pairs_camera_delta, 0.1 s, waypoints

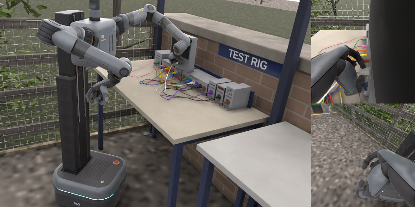R -276 6 1349, -15 99 -6, -89 -11 45, 18, tips 17 23 108, 26 71 109, 6 44 75, -13 40 67. L 166 -298 2141, 37 62 69, 73 27 -63, 6, tips 12 -30 107, 25 -60 110, 6 -45 63, -14 -43 57. Base. Camera 1568, 7 -91 -41

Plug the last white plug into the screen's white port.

R: position x=+0 y=+0 z=-1 grip=+1 thumb thumb_x=+0 thumb_y=+0 thumb_z=+0 index index_x=+0 index_y=+0 index_z=+0 middle middle_x=+0 middle_y=+0 middle_z=+0 ring ring_x=+0 ring_y=+0 ring_z=+0 | L: position x=-2 y=+2 z=-1 rotation rx=+0.0 ry=-0.1 rz=+0.1 grip=-6 thumb thumb_x=+7 thumb_y=-13 thumb_z=-6 index index_x=-1 index_y=+12 index_z=-9 middle middle_x=+0 middle_y=+0 middle_z=+4 ring ring_x=+0 ring_y=+2 ring_z=+4 | base forward=+0 left=+0 turn_left=+0.0
